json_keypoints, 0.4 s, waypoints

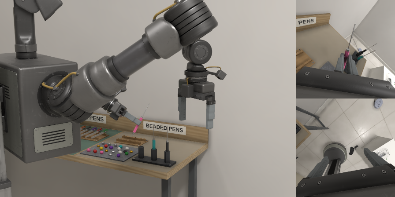R 427 -346 278, 0 0 -100, 0 -100 0, 110. L 581 178 133, 57 -62 -54, -57 -77 29, 11. Camera -478 -1349 640, 58 79 -21, 81 -59 -1
{"right": {"points": [427.5, -346.4, 397.9, 427.4, -281.4, 278.0, 427.4, -411.4, 277.9]}, "left": {"points": [512.7, 252.5, 197.8, 572.4, 166.2, 137.6, 589.8, 189.7, 128.9]}}

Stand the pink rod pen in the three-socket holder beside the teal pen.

{"right": {"points": [427.8, -346.4, 397.8, 427.7, -281.5, 277.8, 427.6, -411.5, 277.8]}, "left": {"points": [494.3, 232.4, 166.9, 543.3, 124.7, 142.1, 567.2, 140.0, 139.3]}}
